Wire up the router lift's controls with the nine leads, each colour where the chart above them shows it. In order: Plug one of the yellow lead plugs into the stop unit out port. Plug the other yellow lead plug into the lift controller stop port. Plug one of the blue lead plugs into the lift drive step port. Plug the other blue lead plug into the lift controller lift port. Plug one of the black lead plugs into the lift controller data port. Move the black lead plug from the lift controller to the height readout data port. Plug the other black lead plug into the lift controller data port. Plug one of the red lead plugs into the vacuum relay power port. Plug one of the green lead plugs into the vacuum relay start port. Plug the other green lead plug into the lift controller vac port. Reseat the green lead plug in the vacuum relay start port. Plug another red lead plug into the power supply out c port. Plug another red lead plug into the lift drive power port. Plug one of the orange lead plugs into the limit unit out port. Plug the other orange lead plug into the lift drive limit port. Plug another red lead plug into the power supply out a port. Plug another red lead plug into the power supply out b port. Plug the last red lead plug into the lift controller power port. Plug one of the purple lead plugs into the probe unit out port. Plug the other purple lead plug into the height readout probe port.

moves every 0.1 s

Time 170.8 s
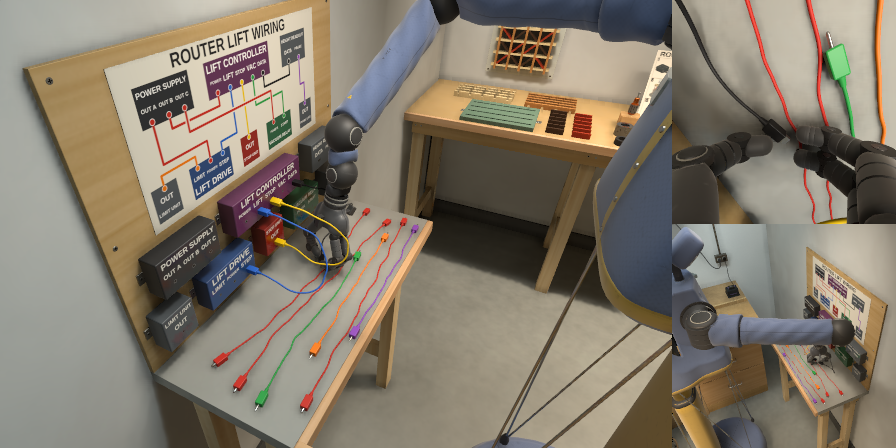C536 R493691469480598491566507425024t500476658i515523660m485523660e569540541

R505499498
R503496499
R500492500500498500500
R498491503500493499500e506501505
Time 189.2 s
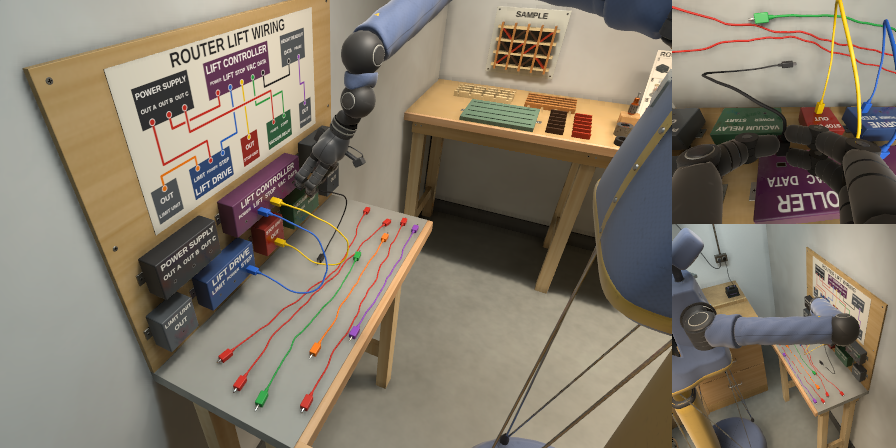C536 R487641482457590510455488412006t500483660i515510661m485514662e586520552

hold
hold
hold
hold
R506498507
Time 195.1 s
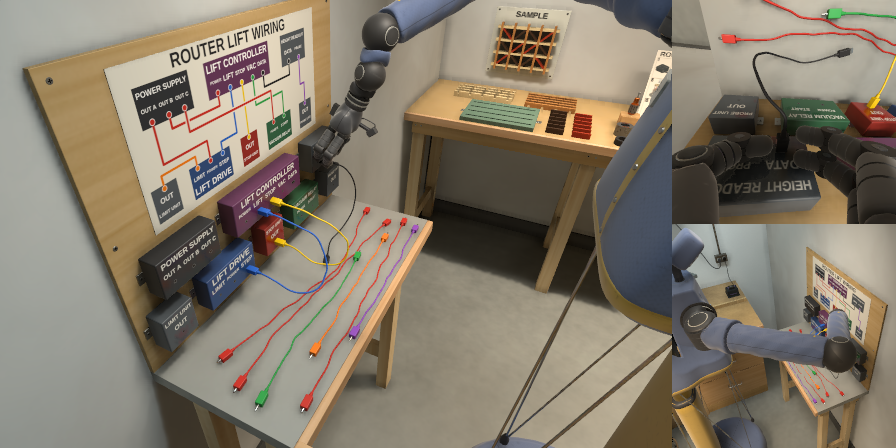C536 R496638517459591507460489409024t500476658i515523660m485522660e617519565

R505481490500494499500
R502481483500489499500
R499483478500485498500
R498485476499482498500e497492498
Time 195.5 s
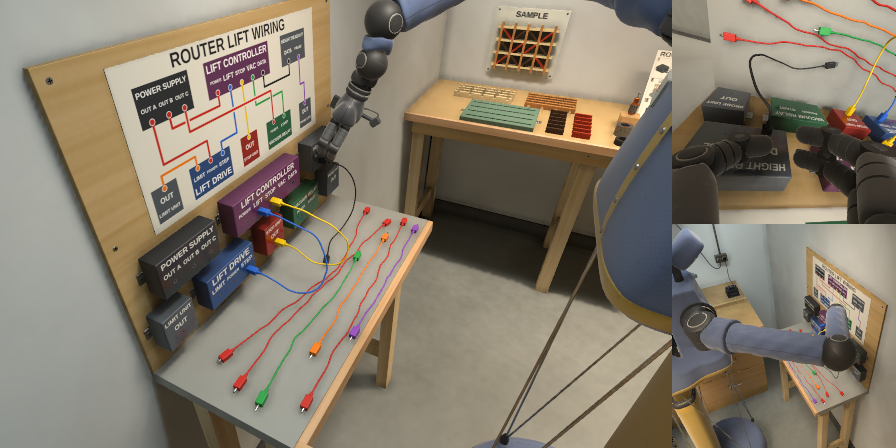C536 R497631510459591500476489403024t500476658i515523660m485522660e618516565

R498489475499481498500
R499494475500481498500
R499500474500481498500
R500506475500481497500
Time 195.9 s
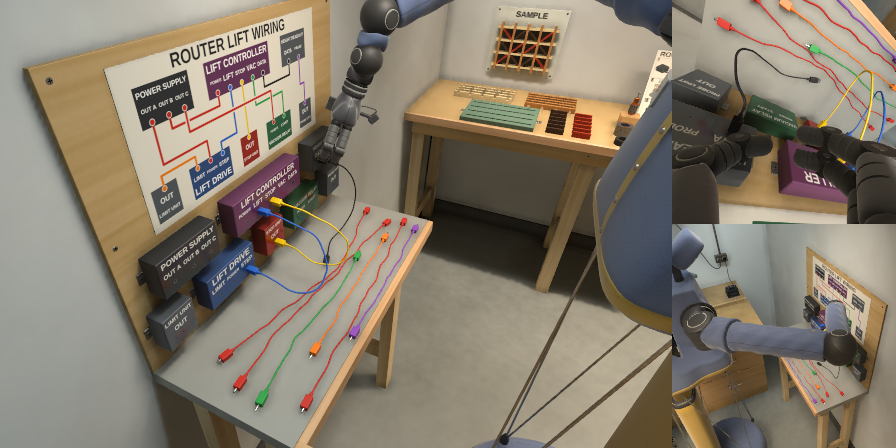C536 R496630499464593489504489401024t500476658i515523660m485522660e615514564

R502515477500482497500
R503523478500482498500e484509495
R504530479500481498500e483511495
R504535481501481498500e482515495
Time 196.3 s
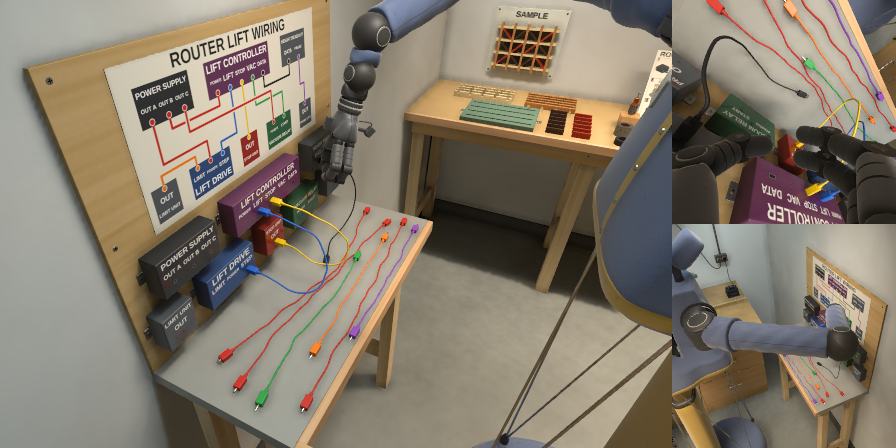C536 R498641491472594480530489405024t500476658i515523660m485522660e607516562

R506540485501481498500e481519494
R505541487501481498500e481519494
R505539490501482498500e482518494
R504538490501482499500e480516492
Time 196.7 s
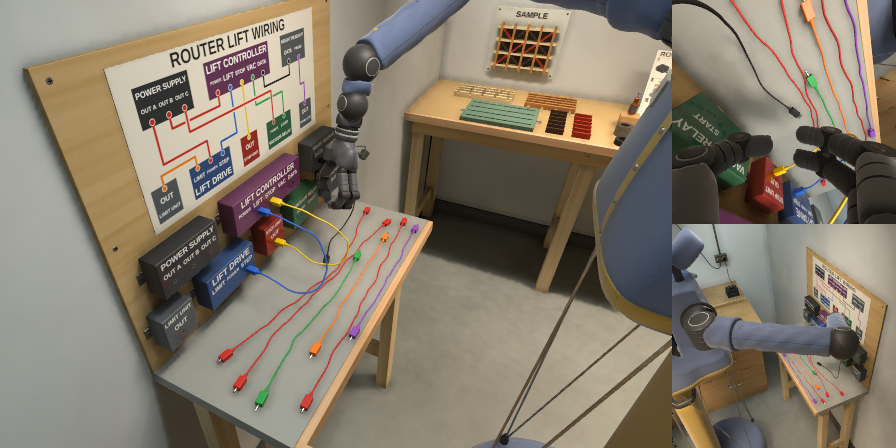C536 R500659486481595475554489417024t500476658i515523660m485522660e599524559

R504534492501482499500
R503529493502481499500
R502526494502481498500
R501522495502482499500
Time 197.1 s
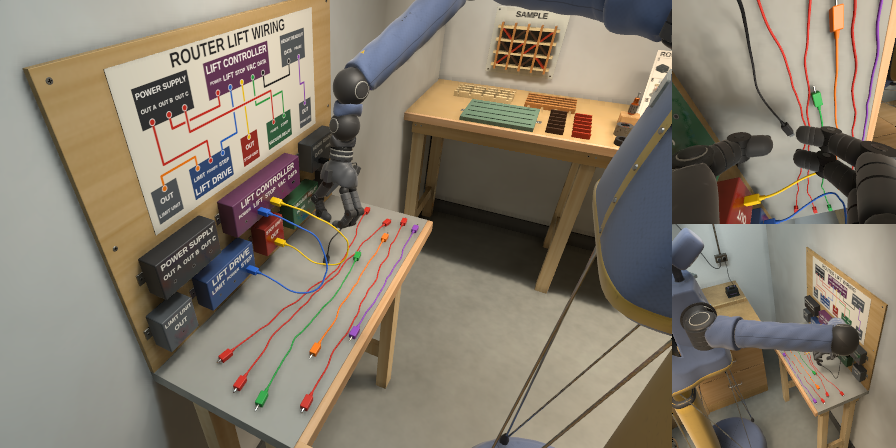C536 R501672483490596473575489435024t500476658i515523660m485522660e589528555

R500519495502482499500
R501517495502482499500
R500514495502482499500
R500511495502481499500e480509488
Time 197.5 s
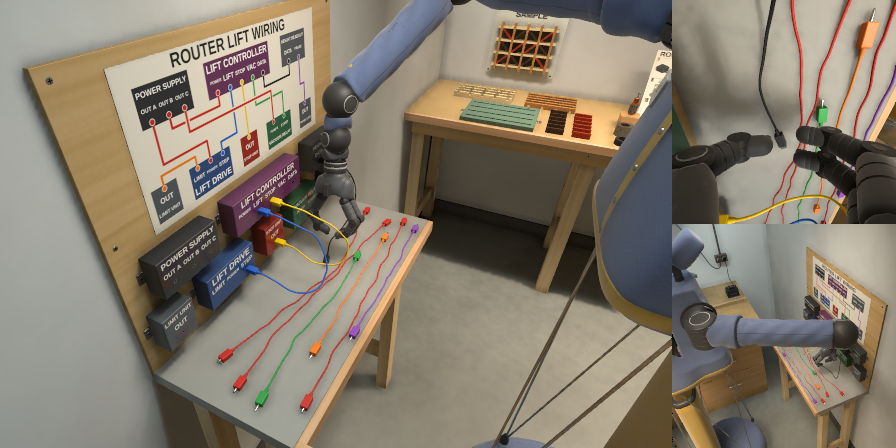C536 R501679482498596473590489457024t500476658i515523660m485522660e580530549

R499509495503481499500
R499508495503482499500
R498508495502483500500e480504487
R498508497502485500500e485508489
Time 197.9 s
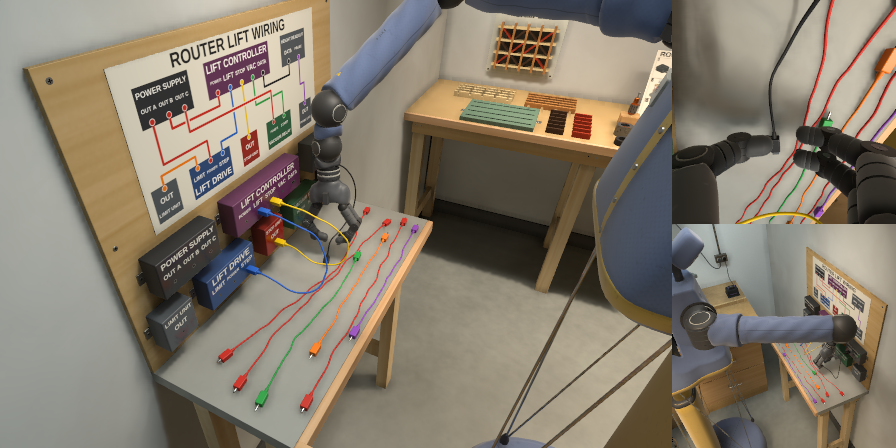C536 R500683480506597476598490481024t500476658i515523660m485522660e572532544

R498509498502489500500e489514492
R497507499501494500500e495517496
R499506500e499515499
Re500508500
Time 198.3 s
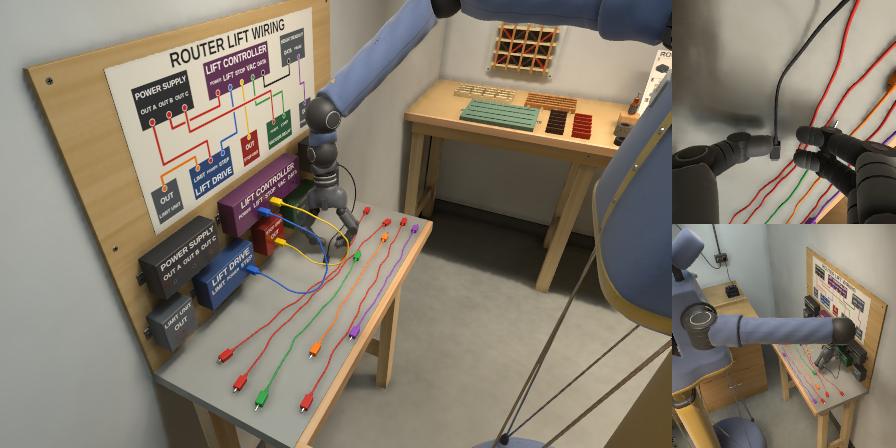C536 R499687480508597478599490489024t500476658i515523660m485522660e570537542

R501500499501500500500
hold
hold
R500498499
hold
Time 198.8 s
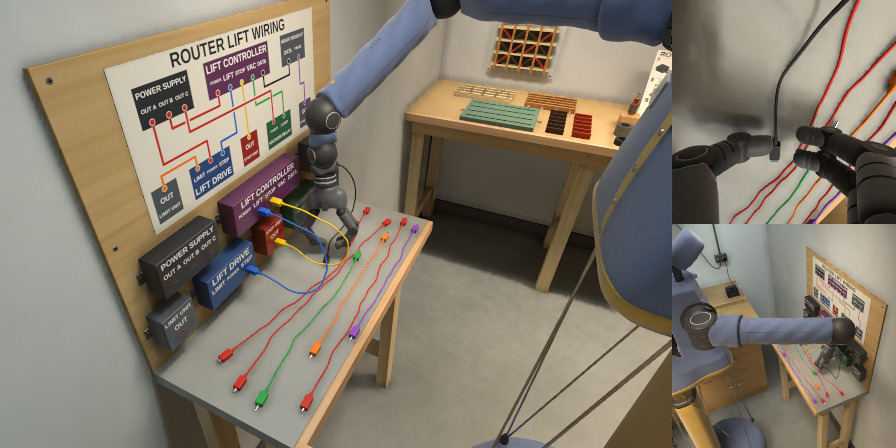C536 R499687480508597478599490489024t500476658i515523660m485522660e570537542

hold
hold
R500503499
R499508500
R499512501
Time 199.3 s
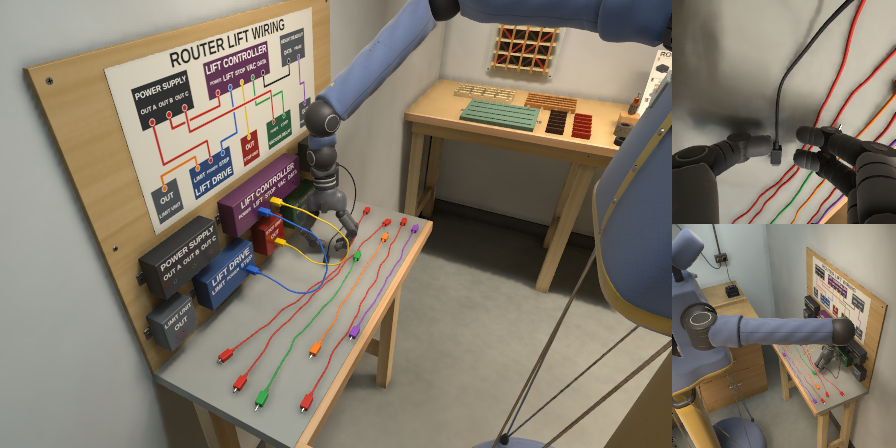C536 R499689481508597478599490489024t500476658i515523660m485522660e569538541

R499512501
R503510500
R507507498
R513503497
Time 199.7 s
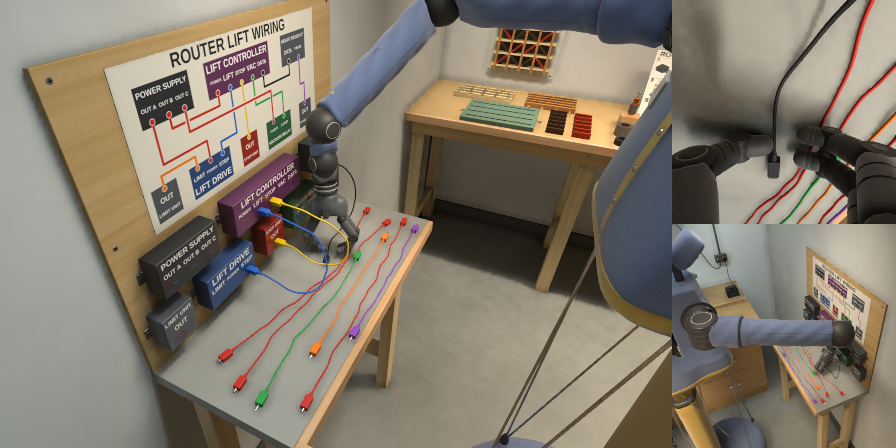C536 R500693481508597478599490489024t500476658i515523660m485522660e569541541

R516499497
R512494498t500500501
R504489498
R497485493500500502500
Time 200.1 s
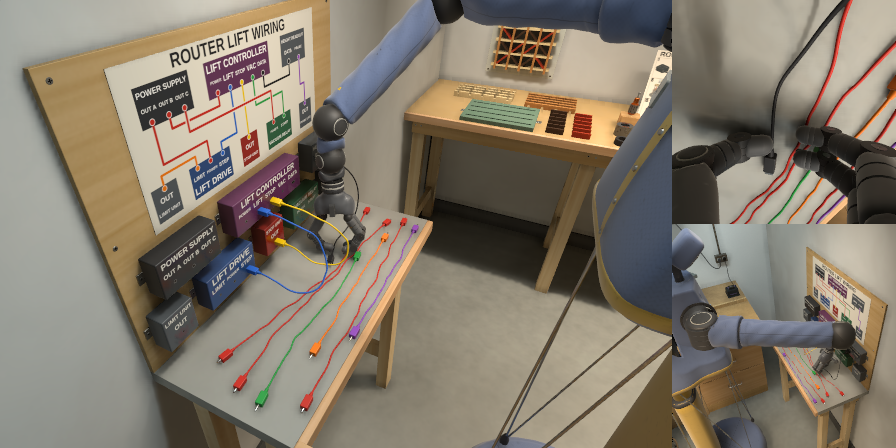C536 R504691480507597478599490489024t500476659i515523660m485522660e572540544

R495485486500500505500
R495487481500500507500
R497490480501500507500e503496502
R499494486501500505500e500497500
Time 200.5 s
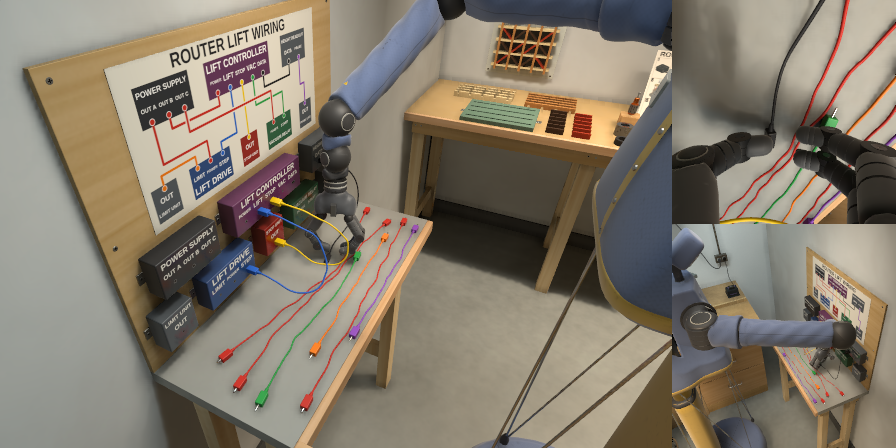C536 R502686473498598479599499489024t500476659i515523660m485522660e574538545

Re500501500
hold
hold
hold
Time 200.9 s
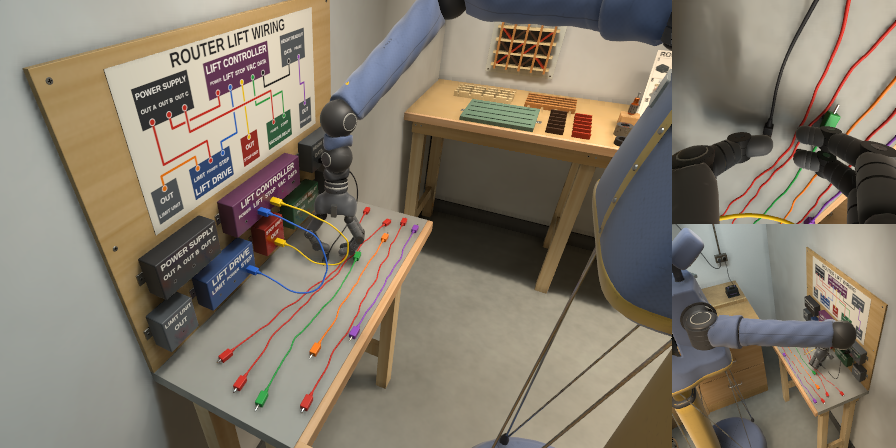C536 R501686473497598479599500489024t500476659i515523660m485522660e574538545

hold
R498499495502504499500
R494500492504508499500
R491501490506511499500
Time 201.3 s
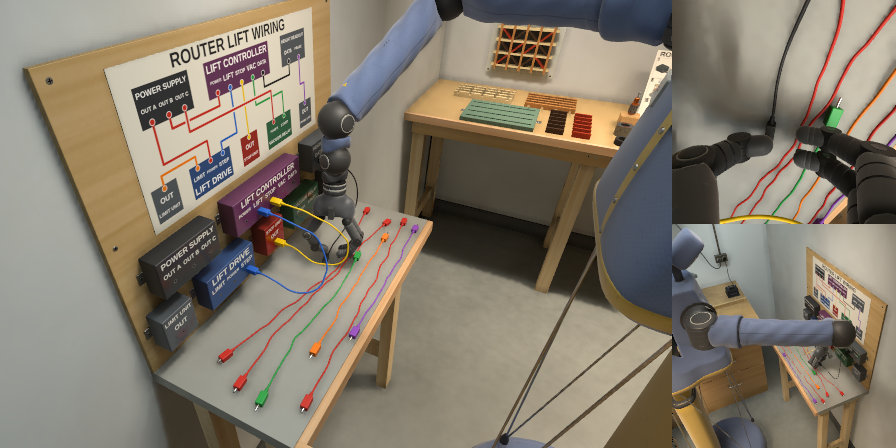C536 R500687471497598483598500482024t500476659i515523660m485522660e572538543

R490503490507512499500
R490506493506509499500
R492509497503505499500
R497509500
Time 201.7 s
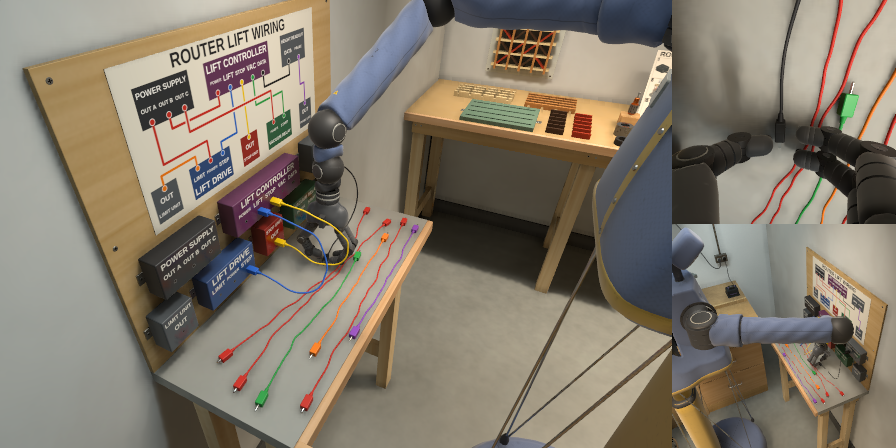C536 R496690470497599489596499470024t500476659i515523660m485522660e565541538

R502507499
R504502498
R506498497
R506497497
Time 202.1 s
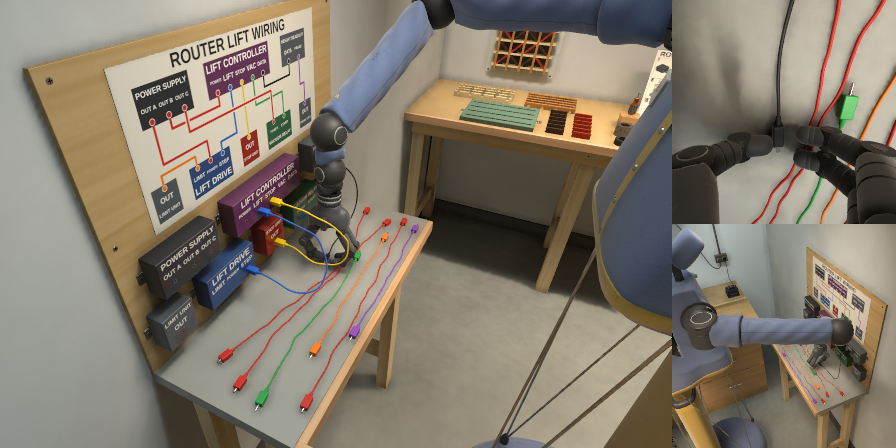C536 R498691469497599489596500471024t500476659i515523660m485522660e566542538

R506497497
R505496498
R505496498
R506497497
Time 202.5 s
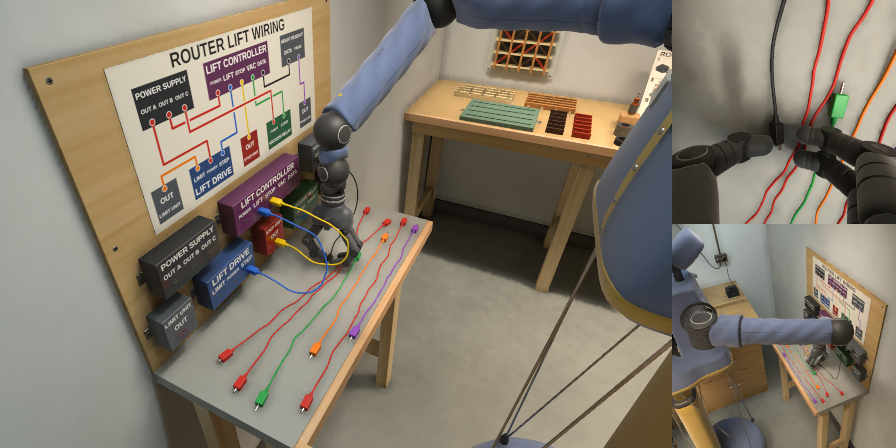C536 R500691469497599489596500471024t500476659i515523660m485522660e567542539

R506497497
R506498497
R506499497
R507500497
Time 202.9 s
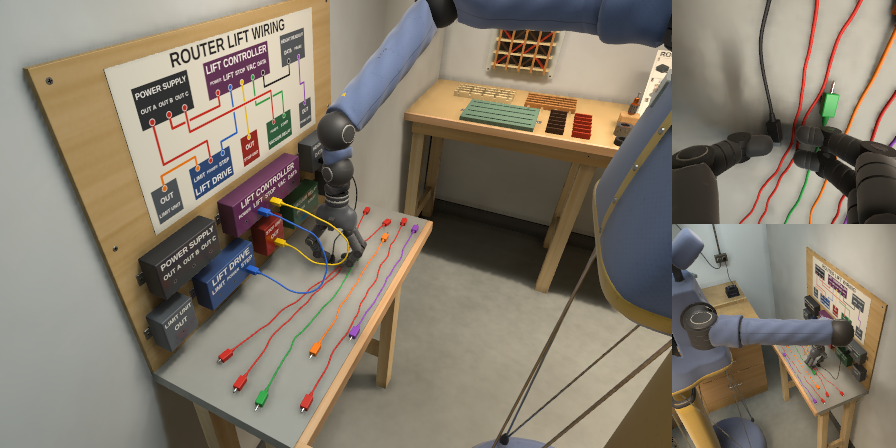C536 R502690468497599490596500471024t500476659i515523660m485522660e568542540

R507500497e500500500
R507501497
R506500497
R505499497
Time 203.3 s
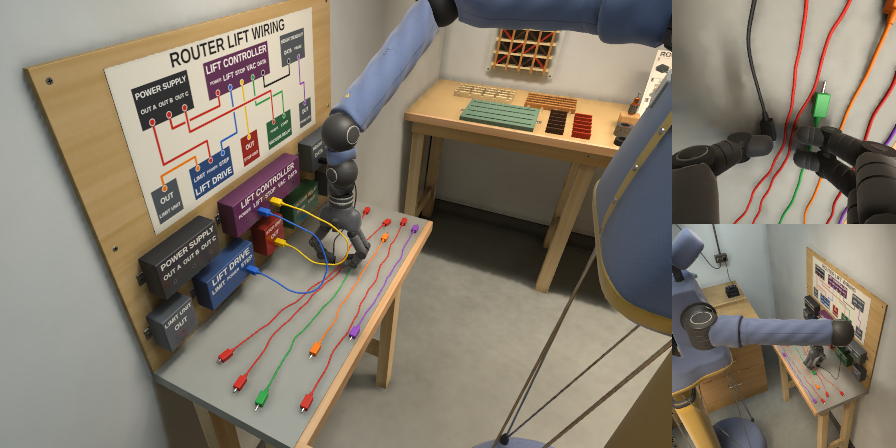C536 R505691467497599489596500471024t500476658i515523660m485522660e568541540

R504498498
R502495499
R500491500
R497490502499498501500
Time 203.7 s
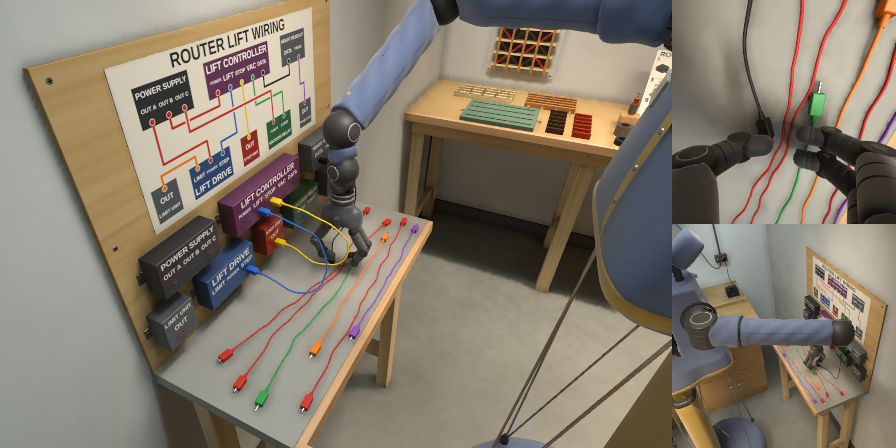C536 R505689467497599489596500471024t500476659i515523660m485522660e569541541

R495492505497497501500
R492494509495495501500
R490495512494494501500
R491496511495495501500
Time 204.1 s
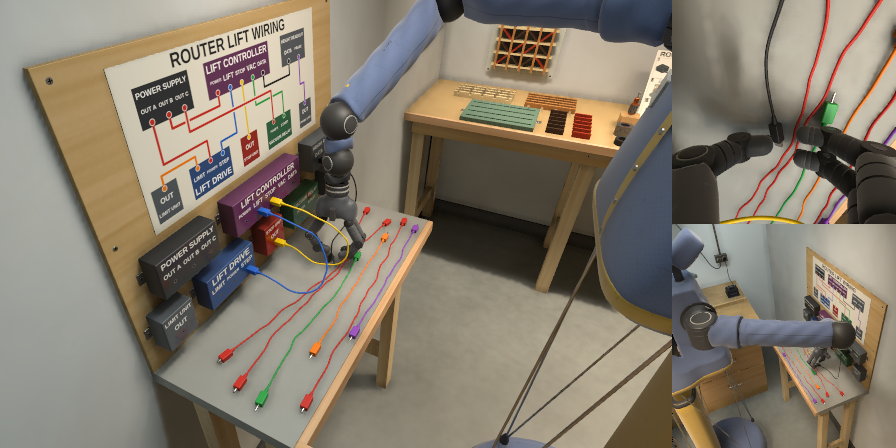C536 R501687472497598482598500478024t500476659i515523660m485522660e573539544

R493496508496496501500
R496497504
hold
hold
hold
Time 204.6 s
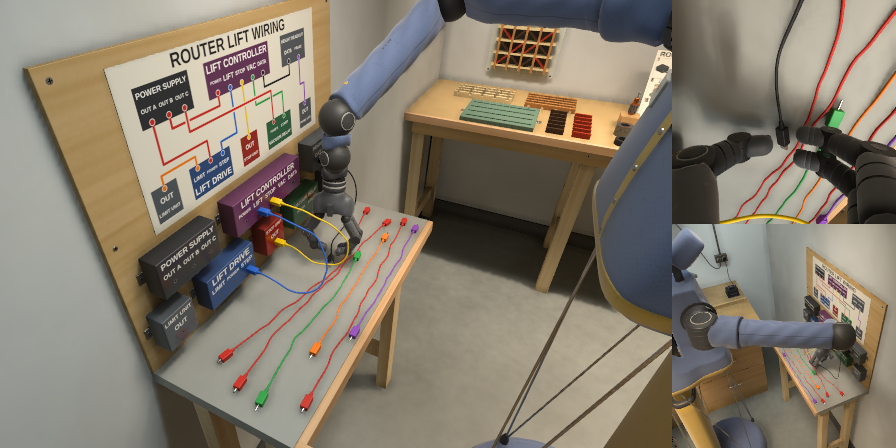C536 R500686473496598479598500481024t500476659i515523660m485522660e575539545

hold
R500502499500496499500
R499506499500492498500
R498509498500492498500
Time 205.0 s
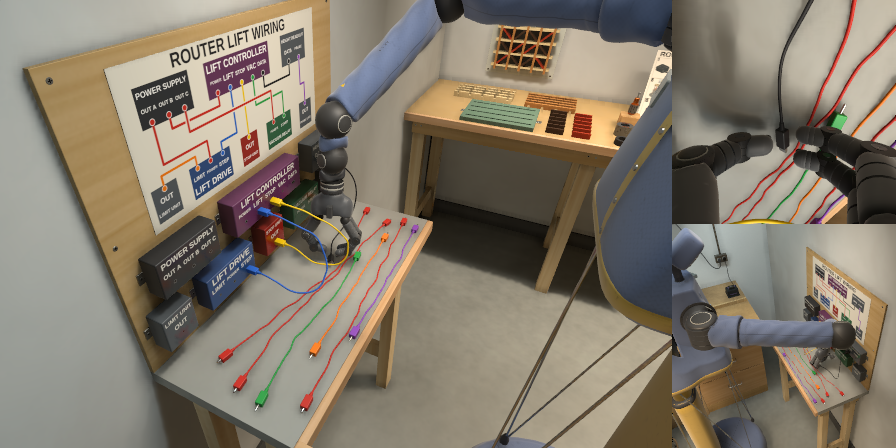C536 R499688473499598479599498488024t500476659i515523660m485522660e573540544

R499510499500493498500
R500509499e493504494
R501508499500498500500e494504495
R502504499e498503498
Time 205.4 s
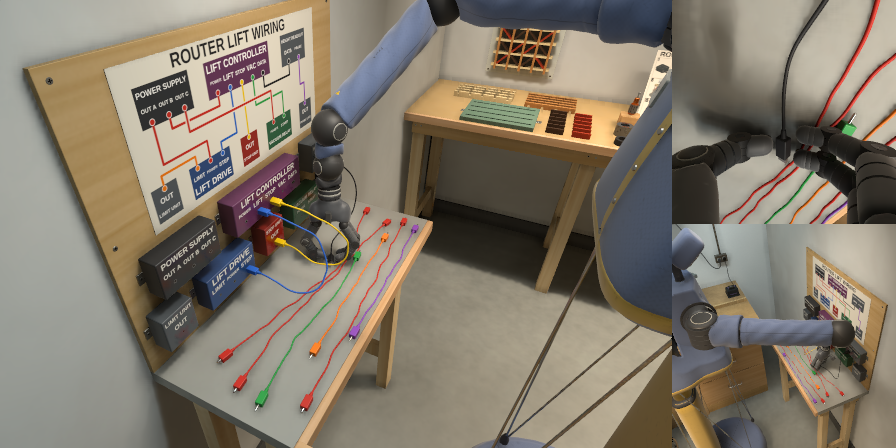C536 R499692473502598479600496493024t500476659i515523660m485522660e569541541

R504502499e502504501
R504500499
hold
R501498499
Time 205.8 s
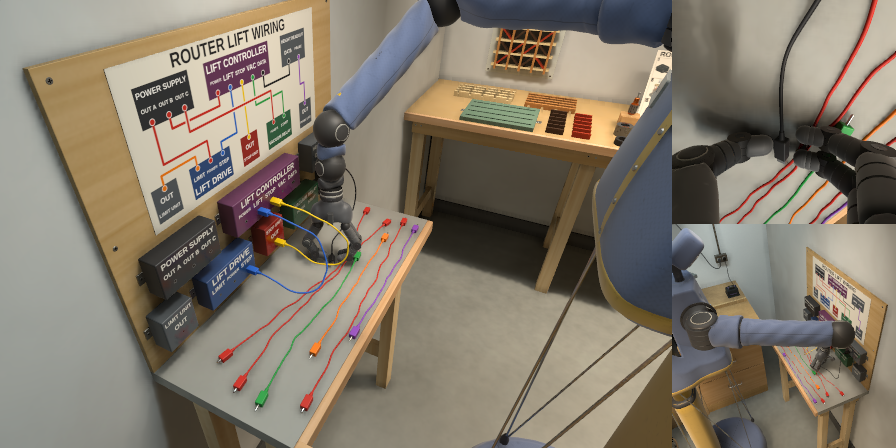C536 R500693473502598479600497493024t500476659i515523660m485522660e570542542

hold
hold
hold
R503499500
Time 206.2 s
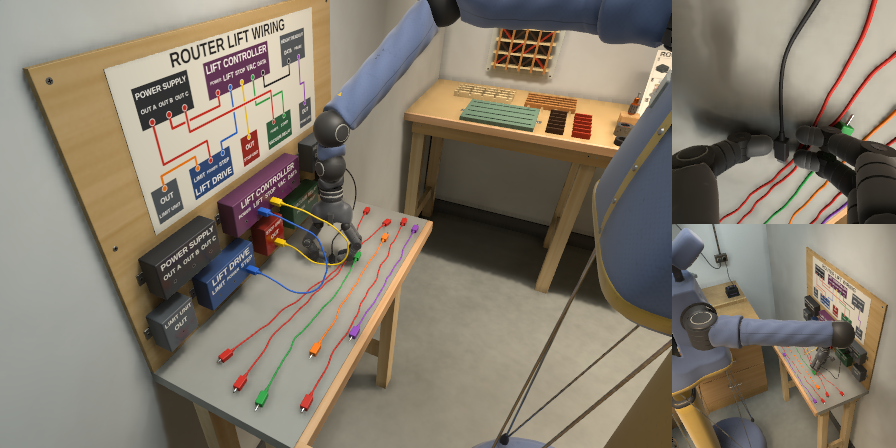C536 R500693473502598479600497493024t500476659i515523660m485522660e570542542

R504499500
R503499500
hold
R501499499
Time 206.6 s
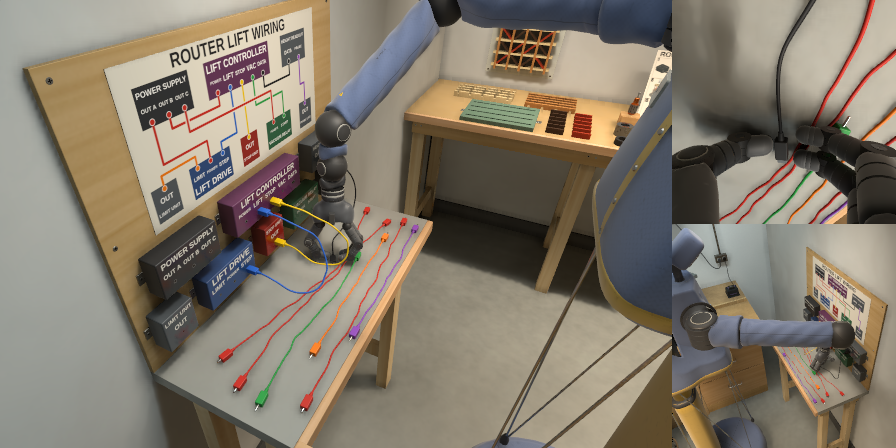C536 R501693474502598479600497493024t500476659i515523660m485522660e571542542

hold
hold
hold
Rt500504500i500496501m500496501
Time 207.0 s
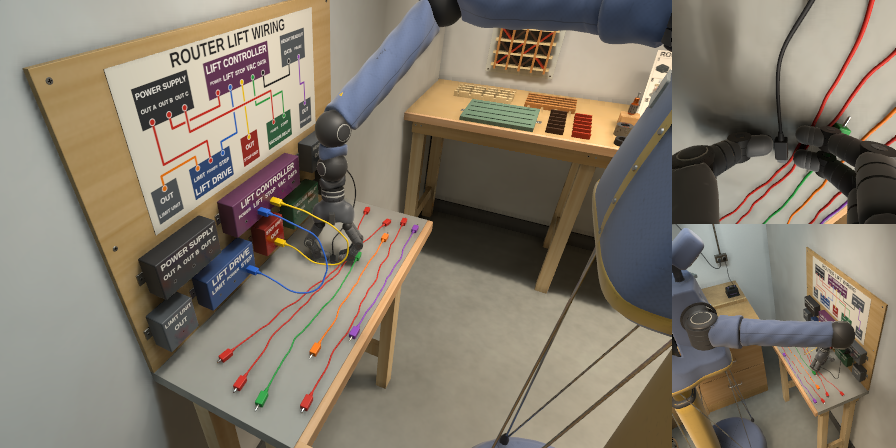C536 R501693474502598479600497493024t500476659i515522660m485522660e571542542

Rt500505500
Rt500505500i500495500m500495500
Rt500504500i500495500m500494500
Rt500503500i500495500m500494500
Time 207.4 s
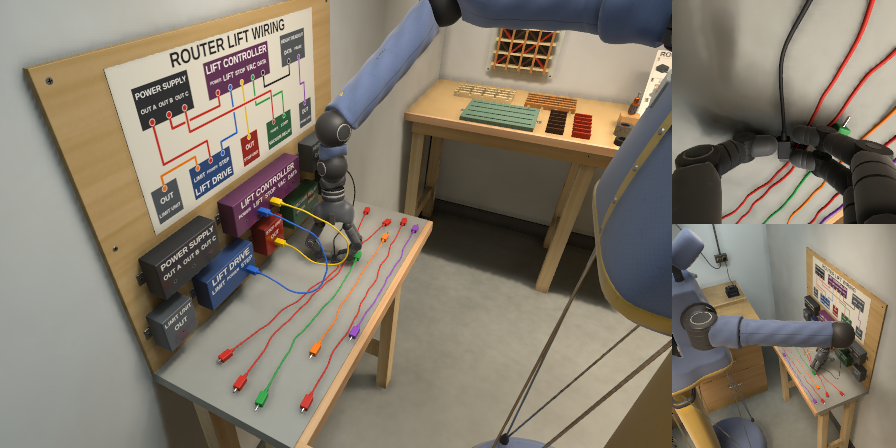C536 R501693474502598479600497493013t500481659i515517660m485517661e571542542

Rt500498500i500495500m500500499
Ri500495500m500501499
Ri500495500
Ri500495500
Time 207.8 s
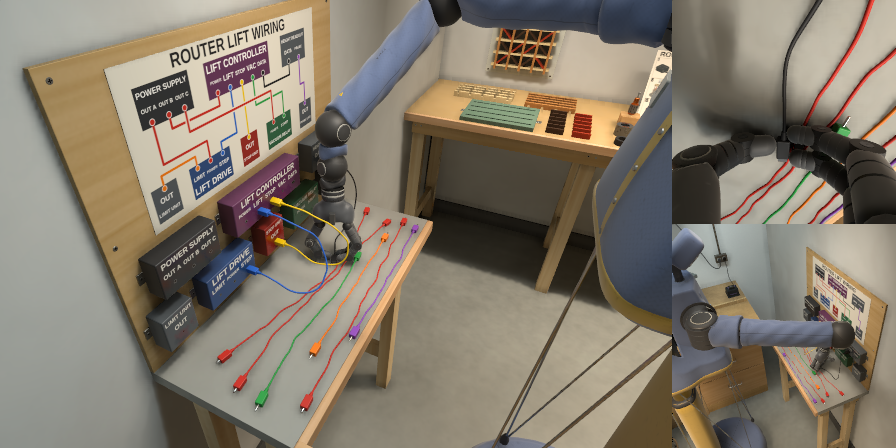C536 R501693474502598479600497493013t500479659i515512660m485517660e571542542

Ri500495500
Ri500495500
Ri500495500
Ri500495500
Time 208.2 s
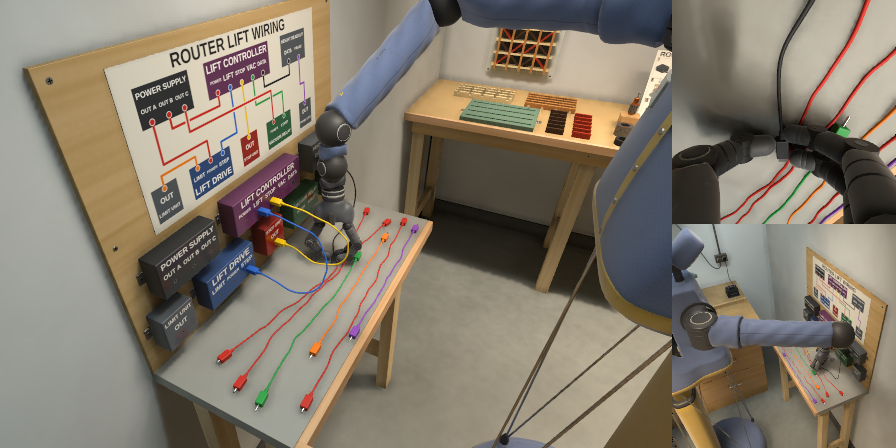C536 R501693474502598479600497493011t500479659i515508661m485517660e571542542

Rt500507497i500496497m500496498
Rt500517491i500489493m500488494
Rt500525484i500482487m500481489
Rt500526482i500479486m500479488
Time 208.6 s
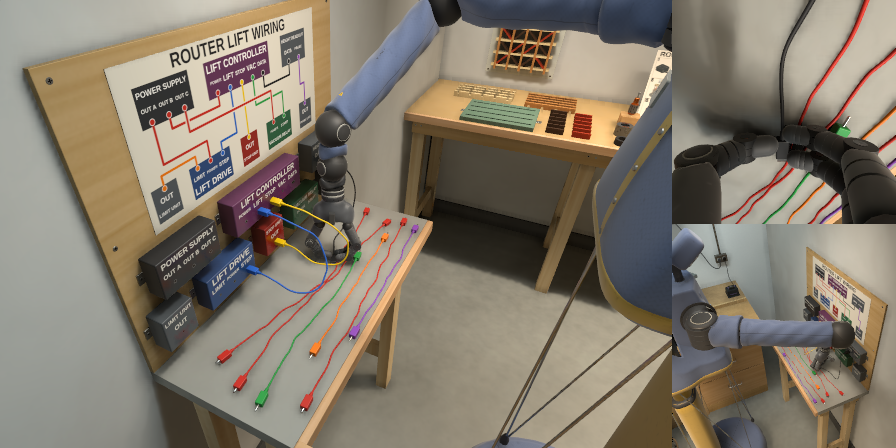C536 R501693474502598479600497493006t500482658i515508660m485514658e571542542

Rt500526482
Ri500478486
R501500500t500527481m500480489
Ri500477485
hold
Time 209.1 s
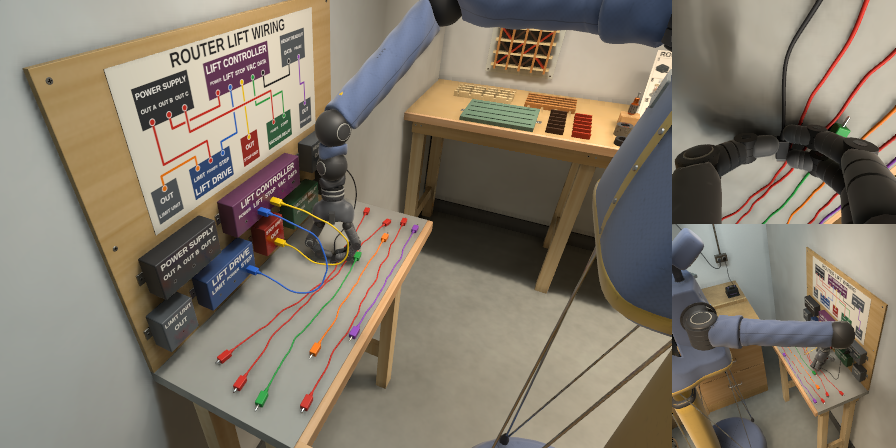C536 R501693474502598479600497493006t500482659i515508661m485514659e571541542

hold
hold
hold
hold
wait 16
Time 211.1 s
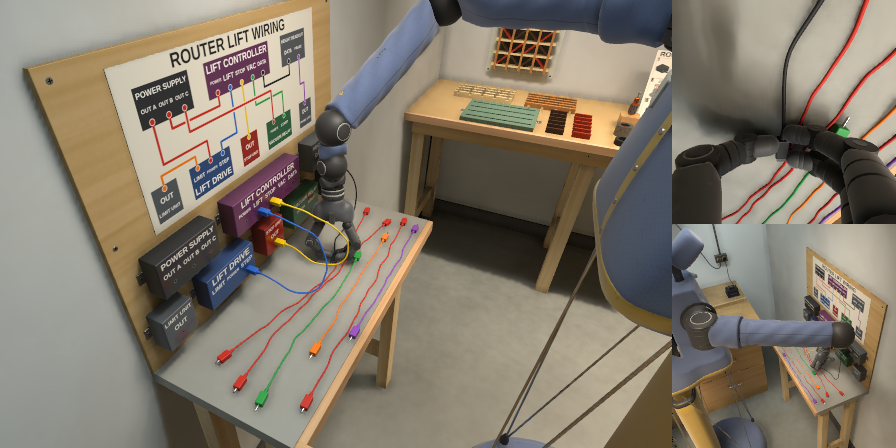C536 R501693474502598479600497493006t500483659i515508661m485514659e571541542

hold
hold
hold
hold
hold
hold
R501501499
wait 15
R501488499
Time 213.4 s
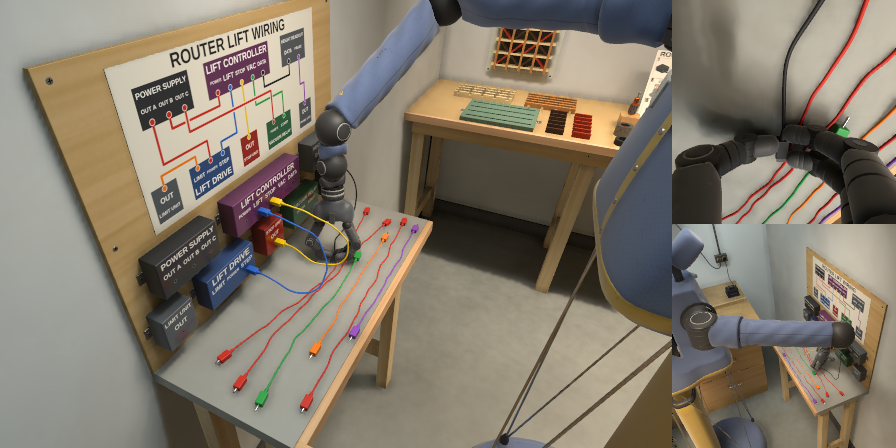C536 R501693474502598479600497493006t500482659i515508661m485514659e571541542

R501478499
R500481499t500527480i500475483m500478487
R501492498
hold
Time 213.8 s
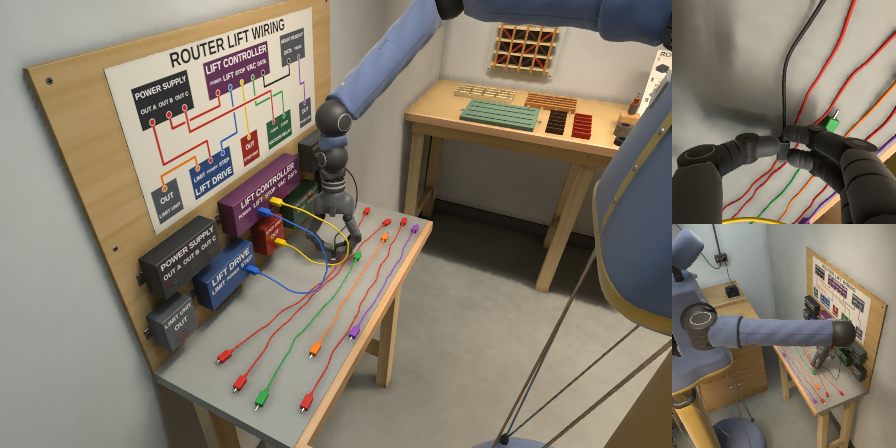C536 R502687474502598479600497493005t500484659i515509663m485515661e572538544

hold
R499493499500503500500
R498486500500507500500
R496477502500513500500
